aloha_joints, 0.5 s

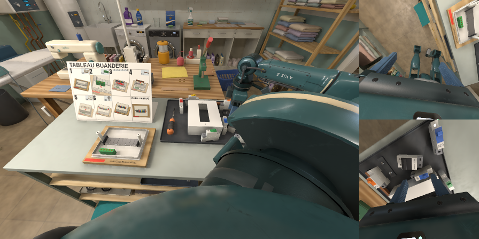R joints 90 117 -92 116 -90 87 150, 231 -534 122, 1 1 -100, -49 87 0, 59. L joints 119 46 -85 116 -59 103 -105, 341 161 327, 0 0 -100, 0 -100 0, 110. Torso joints 365. Base. Head -45 44. Camera 87 -58 496, 51 -51 -70, -71 -71 0
[2.084, 0.795, -1.482, 2.026, -1.035, 1.804, -1.830, 1.00, 1.566, 2.037, -1.602, 2.032, -1.574, 1.524, 2.624, 0.54, 0.365, 0.000, 0.000, 0.000, -0.787, 0.772]

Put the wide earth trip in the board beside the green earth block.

[2.084, 0.796, -1.483, 2.027, -1.036, 1.804, -1.829, 1.00, 1.567, 2.113, -1.663, 1.962, -1.598, 1.471, 2.746, 0.54, 0.365, 0.000, 0.000, 0.000, -0.786, 0.772]
